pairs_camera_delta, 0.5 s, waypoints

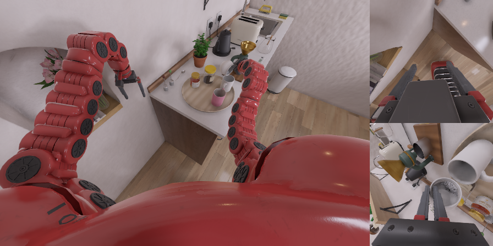R 310 -369 786, -4 -48 88, -66 67 34, 9. L -266 -147 659, 0 51 86, 98 -15 9, 80. Camera 669, 0 -51 -86

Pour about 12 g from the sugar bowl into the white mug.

R: position x=+12 y=+18 z=-1 rotation rx=+14.6 ry=-5.5 rz=+11.6 grip=-9 | L: position x=+0 y=+0 z=+0
